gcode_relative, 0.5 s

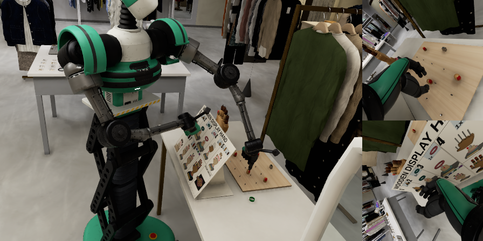R 117 306 248, -80 60 -8, 39 41 -83, 28, tips 15 25 124, 21 69 125, 4 68 125, -12 69 122, -28 71 109. L 412 453 70, -2 7 -100, 47 -88 -7, 28, tips 14 -26 124, 24 -68 126, 7 -68 125, -9 -40 66, -21 -40 59. Base. Camera 909 -697 937, -57 67 -48, 72 69 10

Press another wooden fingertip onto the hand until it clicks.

T1 G91 G1 X0.0 Y0.0 Z0.0 A0.0 B0.0 C0.0 S28.3
T2 G91 G1 X-3.0 Y4.3 Z-29.5 A-0.1 B0.0 C4.3 S27.3
